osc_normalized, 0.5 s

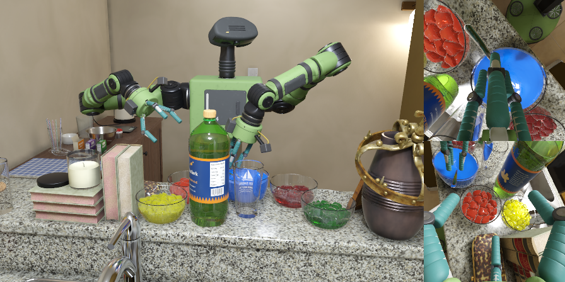R 440 -150 221, 39 74 -55, 74 10 67, 102. L 402 44 108, -13 -35 -93, -96 29 2, 28. Camera 1544 96 491, -96 -10 -27, -10 99 1

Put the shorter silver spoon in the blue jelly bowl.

[0.000, 0.000, 0.000, 0.000, 0.000, 0.000, -0.99, 0.006, 0.007, 0.459, 0.000, 0.000, 0.000, 0.46]
